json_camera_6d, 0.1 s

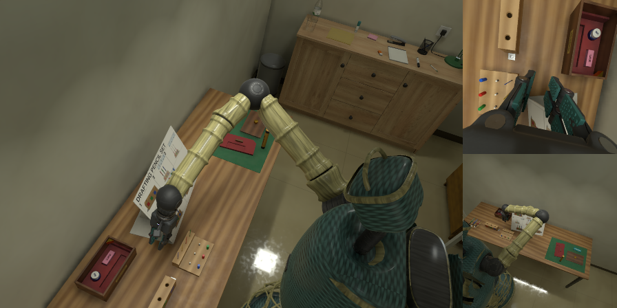R -270 322 1234, -27 76 59, -85 -48 22, 28. Base. Camera 1315, 13 -66 -74
{"arm": {"position": [-0.270, 0.322, 1.234], "rotation": [-0.452, 0.438, -0.777, -0.849, -0.479, 0.224], "gripper": 0.028}, "base": [0.000, 0.000, 0.000]}

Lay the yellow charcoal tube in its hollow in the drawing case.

{"arm": {"position": [-0.228, 0.298, 1.259], "rotation": [-0.476, 0.345, -0.809, -0.821, -0.505, 0.267], "gripper": 0.028}, "base": [0.000, 0.000, 0.000]}
